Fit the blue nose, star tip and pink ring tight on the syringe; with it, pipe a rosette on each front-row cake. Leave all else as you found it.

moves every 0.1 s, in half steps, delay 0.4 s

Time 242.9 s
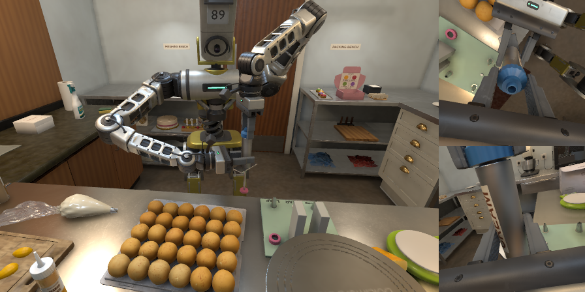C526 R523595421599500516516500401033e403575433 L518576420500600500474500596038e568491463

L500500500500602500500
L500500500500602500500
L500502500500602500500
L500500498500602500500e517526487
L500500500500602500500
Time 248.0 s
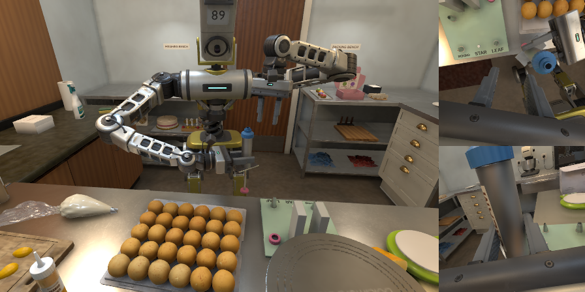C526 R523595421599500516516500401033e403575433 L533564419494599489411499546038e601529456

L553576458492492501500
L551578458492494501500e515528519
L549578458494494504500e511526515
L549576458494494504500e505526508
L549576460492492501500
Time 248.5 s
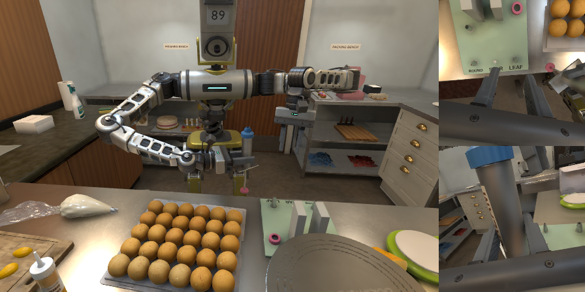C526 R523595421599500516516500401033e403575433 L551586407491597479407500537036e611541464

L547572461492494501500
L543566465494494502500
L538558469496494502500
L532550472496496502500
L526542476496498500500
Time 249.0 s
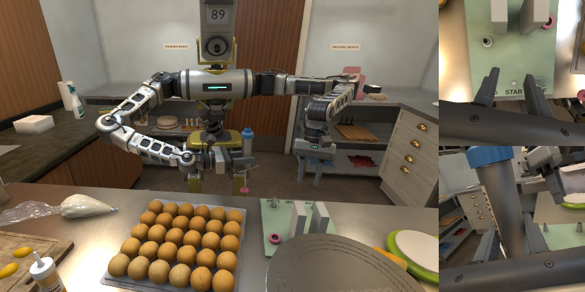C526 R523595421599500516516500401033e403575433 L565607396491596473405500532036e613549468

L521534482496498500500
L515522487
L506510494498498500500
hold
hold
